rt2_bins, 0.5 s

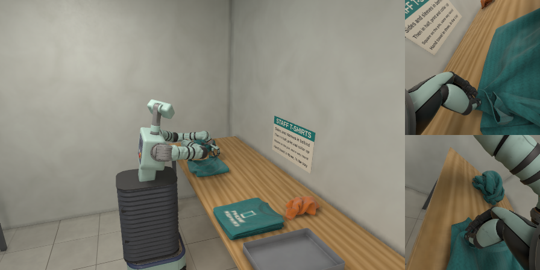R 370 241 47, 0 0 -100, 56 83 0, 0, tips 13 37 102, 18 47 105, 4 46 104. L 605 244 47, 0 0 -100, -82 57 0, 0, tips 14 -34 102, 18 -47 105, 3 -47 104. Base. Camera -139 -1846 960, 27 91 -31, 96 -29 -1

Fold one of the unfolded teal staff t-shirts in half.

0 128 130 124 127 127 128 198 127 105 134 129 145 132 128 140 130 129 130 124 128 128 128 192 126 151 135 128 110 132 128 115 131 128 128 128
